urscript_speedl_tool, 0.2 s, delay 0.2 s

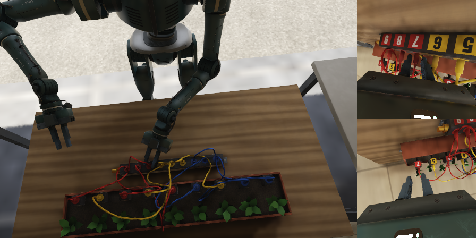R -441 710 214, 21 50 -84, 97 0 25, 24. L -152 844 173, -36 50 -79, 91 1 -41, 24. Base. Camera 1729, -4 92 40, 100 4 0

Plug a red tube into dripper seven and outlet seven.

speedl(in_tool([0.001, -0.035, -0.059, 0.00, 0.00, 0.00]), a=5) # right
rq_move(200) # right
speedl(in_tool([-0.021, 0.001, -0.149, -0.02, 0.01, 0.03]), a=5) # left
rq_move(200) # left
set_base([0.000, 0.000, 0.00])
